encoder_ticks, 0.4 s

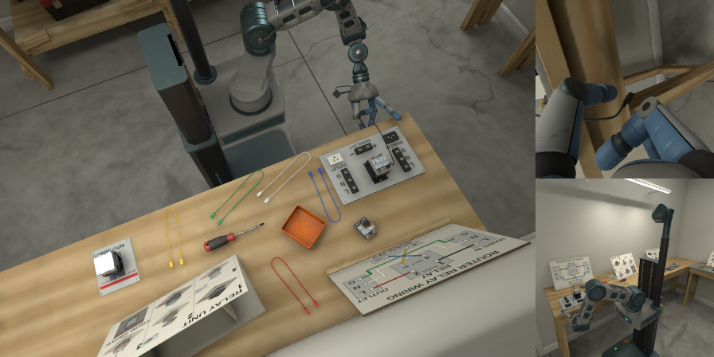R joints -54 68 60 106 55 6 -54, 432 -214 794, -16 -80 -58, 82 22 -53, 33, tips 0 -26 158, -24 0 99, 0 26 158, -126 0 136. Torso joints 574. Base. Camera -96 -754 1996, 8 38 -92, 92 -37 -7
1429,2824,2734,3250,2673,2120,1438,33,0,-26,158,-24,0,99,0,26,158,-126,0,136,574,0,0,2048

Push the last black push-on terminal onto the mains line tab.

1441,2818,2763,3233,2687,2106,1443,33,0,-26,158,-24,0,99,0,25,157,-126,0,136,574,0,0,2048
